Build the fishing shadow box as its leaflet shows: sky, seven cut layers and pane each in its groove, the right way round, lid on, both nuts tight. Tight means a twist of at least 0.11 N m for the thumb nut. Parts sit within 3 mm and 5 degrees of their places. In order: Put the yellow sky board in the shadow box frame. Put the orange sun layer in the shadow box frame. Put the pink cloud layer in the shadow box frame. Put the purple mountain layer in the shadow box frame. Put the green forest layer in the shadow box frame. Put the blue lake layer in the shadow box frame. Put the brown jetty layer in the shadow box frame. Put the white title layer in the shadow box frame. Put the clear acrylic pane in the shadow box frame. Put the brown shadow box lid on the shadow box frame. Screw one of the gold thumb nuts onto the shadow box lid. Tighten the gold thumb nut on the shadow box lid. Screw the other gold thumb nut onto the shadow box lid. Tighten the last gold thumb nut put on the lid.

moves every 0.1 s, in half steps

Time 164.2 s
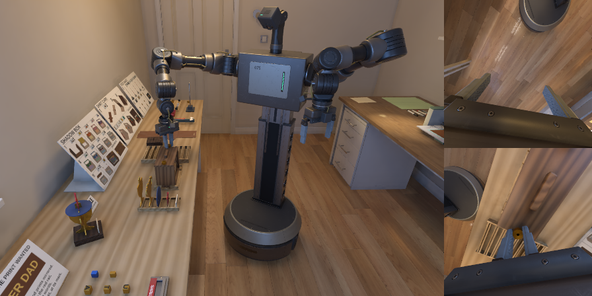C528 R434665566500600500426500433020e423566618 L593617493501600500591499541110e649534512

hold
R500498500500544500505
R500498500500588500500
R500498500498614501500
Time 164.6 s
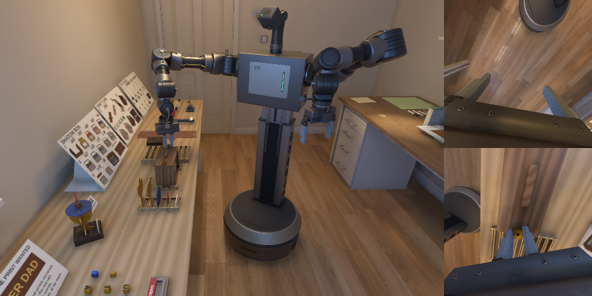C528 R434665566500600500410500456020e423567619 L593618493501600500591499541110e649534512

R500498500500616500500e497508505
R502498501500618500500
R502498501500618500500
R502498501500618500500
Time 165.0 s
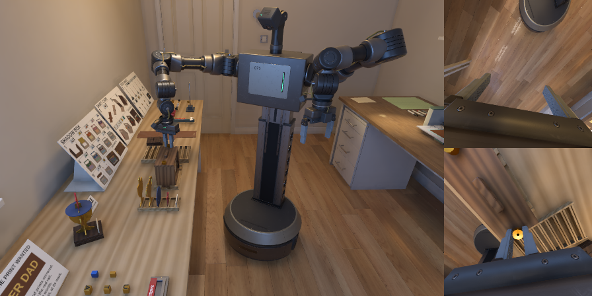C528 R435665566500600500409500542020e422570620 L593618493501600500591499541110e649534512

R500498500500618500500
R500498500500618500500e499510502
R500498500500616500500
R502498499500616500500e500494500
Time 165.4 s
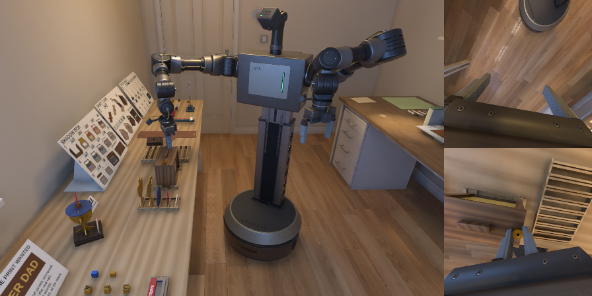C528 R434665566500600500458500591020e422573621 L593618493501600500591499541110e649534512

R502498499500618500500
R502498499500618500500e501496498
R502500499500618500500
R502498499500618500500e501494498
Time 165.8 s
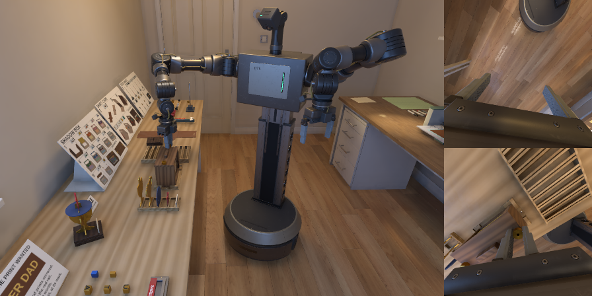C528 R435665566500600500545500589020e422572620 L593618493501600500591499541110e649534512

R501498498500616500500
R501498498500618500500
R500500500500618500500e500500500
R500498500498616501500e501492502
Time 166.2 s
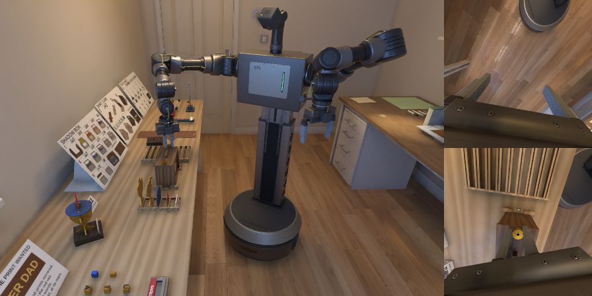C528 R435665566500600500595500530020e422573620 L593617493501600500591499541110e649534512

R499498498498618501500
R499498498500618500500e499504502
R499498498500618500500
R500498500498618501500
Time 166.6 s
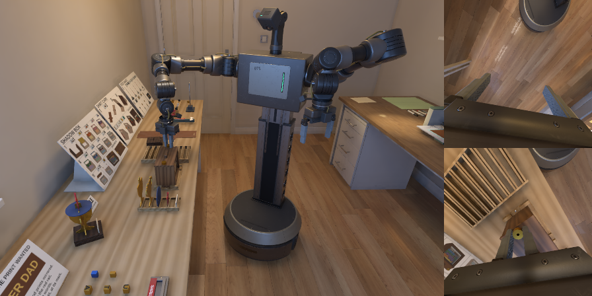C528 R434665566500600501588500453020e422573620 L593617493501600500591499541110e649534512

R500498500498612501500
R500498500498574501500
R500498500500530500500
R502498499500506500500
